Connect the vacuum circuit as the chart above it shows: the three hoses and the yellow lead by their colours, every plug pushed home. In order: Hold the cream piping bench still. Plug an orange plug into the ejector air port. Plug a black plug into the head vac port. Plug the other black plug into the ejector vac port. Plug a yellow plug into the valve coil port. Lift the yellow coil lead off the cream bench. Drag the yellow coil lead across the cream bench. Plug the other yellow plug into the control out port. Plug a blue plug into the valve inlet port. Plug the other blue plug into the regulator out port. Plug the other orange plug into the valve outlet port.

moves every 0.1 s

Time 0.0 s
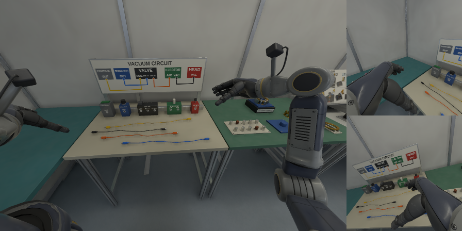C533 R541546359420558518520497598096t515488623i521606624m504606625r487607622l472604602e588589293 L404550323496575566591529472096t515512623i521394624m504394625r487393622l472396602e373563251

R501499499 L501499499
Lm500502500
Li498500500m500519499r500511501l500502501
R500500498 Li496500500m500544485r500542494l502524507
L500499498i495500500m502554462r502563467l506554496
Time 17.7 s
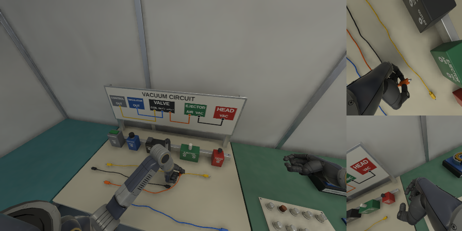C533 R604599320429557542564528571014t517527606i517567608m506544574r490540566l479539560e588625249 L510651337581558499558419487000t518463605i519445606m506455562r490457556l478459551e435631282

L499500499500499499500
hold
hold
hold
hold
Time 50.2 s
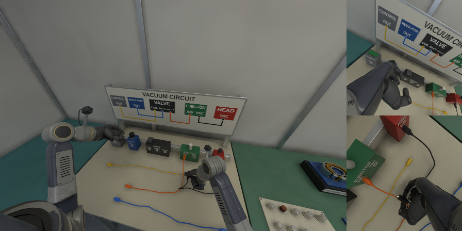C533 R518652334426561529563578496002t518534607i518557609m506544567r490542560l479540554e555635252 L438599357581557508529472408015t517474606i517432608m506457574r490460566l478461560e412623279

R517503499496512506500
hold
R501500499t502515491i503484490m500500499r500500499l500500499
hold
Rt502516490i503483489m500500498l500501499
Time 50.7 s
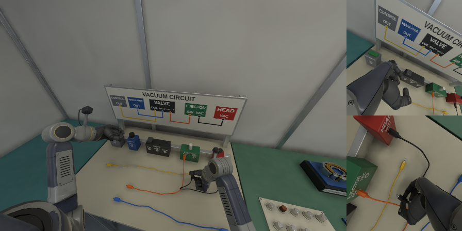C533 R522652334426558535557581487002t518534607i518557609m506544566r490541559l478540553e555635251 L438599357581557508529472408015t517474606i517432608m506457574r490460566l478461560e412623279

hold
Rt502518489i504483488r499501499
hold
R501499499t502519489i504482487l500500499
R505498513501499500500
R510497532502498500500t502520488i504481486m500501499r500500499
R512499542503497500500
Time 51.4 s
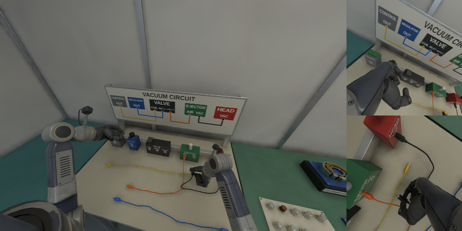C533 R524652341426558534558581489002t518534607i519557609m506544565r490542557l478541552e556633257 L438599357581557508529472408015t517474606i517432608m506457574r490460566l478461560e412623280

R512502543503497500500t502521487i504480485r500501499e509487532
R510508535503498500500
R507514525
R504512513
R502505504
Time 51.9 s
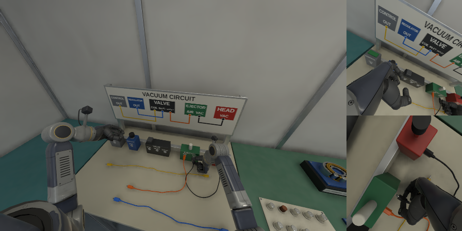C533 R528657358425557534558581494002t518534607i519557609m506545564r490543557l478541552e559628267 L438599357581557508529472409015t517474606i517432608m506457574r490460566l478461560e412623279

hold
Rt503521486i505479484m500500499r500500499l500501499
hold
hold
hold
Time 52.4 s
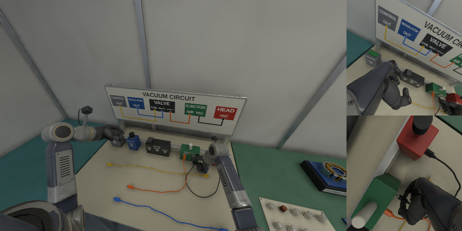C533 R528657358425557534558581494002t518534607i518557608m506545563r490543556l478542551e559628267 L438599357581557508529472408015t517474606i517432608m506457574r490460566l478461560e412623279

R501499500
R501499501
R501499502
R502499503
R502499504
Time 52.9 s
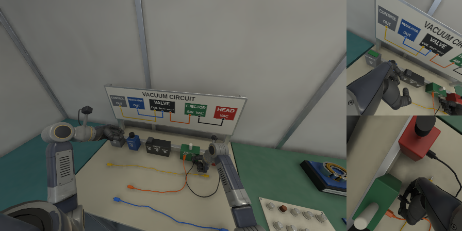C533 R528657360425557534558581494002t518534607i518557608m506545563r490543556l478542551e559628268 L438599357581557508529472408015t517474606i517432608m506457574r490460566l478461560e412623279

R501498504
R501498503
hold
R501499502
hold
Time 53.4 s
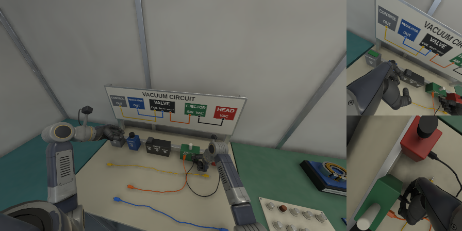C533 R528657361425557534558581494002t519534607i518557608m506545563r490543556l478542551e559627270 L438599357581557508529472408015t517474606i517432608m506457574r490460566l478461560e412623280

hold
R501498505
R502497508
R502496510
R502496511
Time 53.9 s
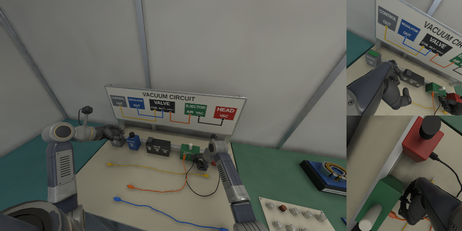C533 R529657362425557533558581493002t518534607i518557608m506545563r490543556l478542551e559626272 L438599358581557508529472408015t517474606i517432608m506457574r490460566l478461560e412623280

hold
R501496507
hold
hold
R501497504
R501498501
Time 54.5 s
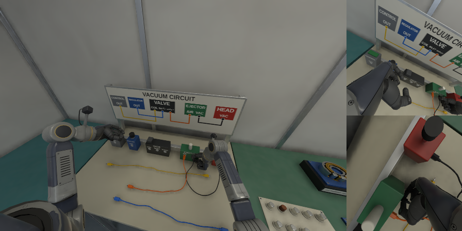C533 R529657363425557534558581493002t518534607i518557609m506545563r490543556l478542551e559626272 L438599358581557508529472408015t517474606i517432608m506457574r490460566l478461560e412623280

R500499498
R500499495
hold
hold
R500500496
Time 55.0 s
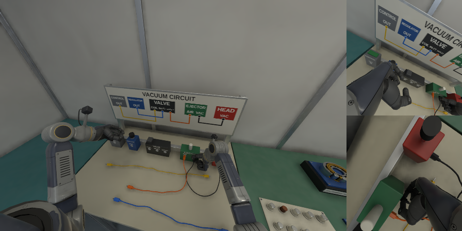C534 R529656361425557534558581494002t519534607i518557608m506545563r490543556l478542551e559627270 L438599357581557508529472409015t517474606i517432608m506457574r490460566l478461560e412623279

hold
Rt501517490i504484489
R500499496t500506497i501494497
Rt500499500i500501500
R501499496t500498500i500502500
R502499495t500496501i500503500
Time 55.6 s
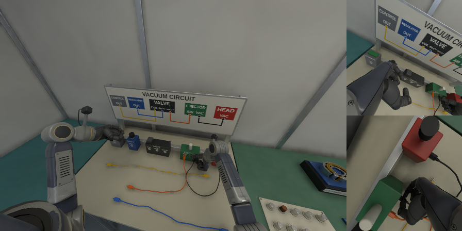C533 R529656361425557534558581494005t519532607i518558609m506545563r490543556l478542551e559627270 L438599357581557508529472408015t517474606i517432608m506457574r490460566l478461560e412623279

R505496493t500495500i500504500
R508493491t499493500i499509499m500499505r500498504l501498503
R511491488t499496499m500500506r500499503l501497505
R512489484501499500500t499499499m500500506r500498507l501497505
R511486474504497498500t499501499m500500506l500499504
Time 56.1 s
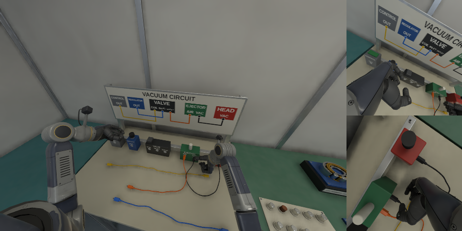C533 R534652354425557534559581496015t518526607i517567608m506545570r490541562l478539556e560629266 L438599357581557508529472408015t517474606i517432608m506457574r490460566l478461560e412623279

R511482464508495496500m500499505r500500504l500500504
R513478459510493495500r500500502
R519474459511492494500r500500502l501500502
R529471465513491493500
R539468472514490493500r500500501
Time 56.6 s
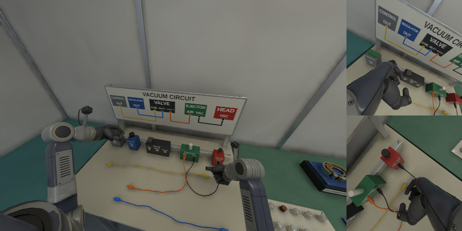C533 R545638334427558536567572521014t517526606i517568608m506544574r490541565l479539559e559635248 L438599357582557508529472408015t517474606i517432608m506457574r490460566l478461560e412623280

R547466480513490493500
R552466486513491493500
R554465489514491493500m500500501
R554465489513491493500
R553465489513491493500e526492512
